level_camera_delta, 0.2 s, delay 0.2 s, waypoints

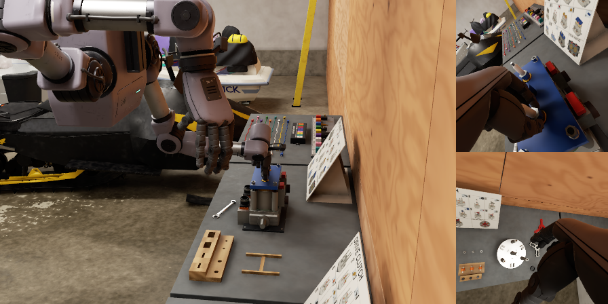R -56 301 894, -36 89 29, 61 46 -64, 96, tips 15 -12 123, 26 105 124, 5 106 125, -16 106 122, -40 102 103. L 126 757 1858, 0 100 0, -9 0 -100, 15, tips 16 -31 124, 22 -62 125, 5 -61 125, -11 -40 63, -27 -38 57. Base. Camera 1753, -1 33 94, 100 2 0

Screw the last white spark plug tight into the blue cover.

R500500500501500500500t500500500 L500500501500556499485t500487496i499507498m500506498r500500497l500500498 B500500500
